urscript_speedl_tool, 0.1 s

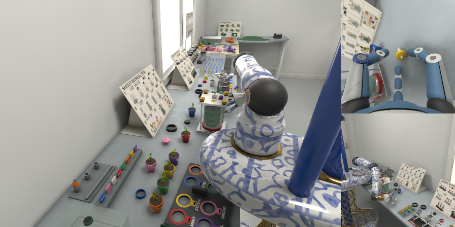R 298 563 1109, -83 50 23, 48 86 -13, 47, tips 0 -31 147, 27 16 147, -28 16 147. Base. Camera 602, -1 48 88, 100 2 0

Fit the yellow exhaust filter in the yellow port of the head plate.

speedl(in_tool([0.000, 0.011, 0.007, 0.00, 0.00, 0.00]), a=5)
rq_move(188)
set_thumb([0.000, 0.000, 0.000])
set_index([0.000, 0.000, 0.000])
set_middle([0.000, 0.000, 0.000])
set_base([0.000, 0.000, 0.00])
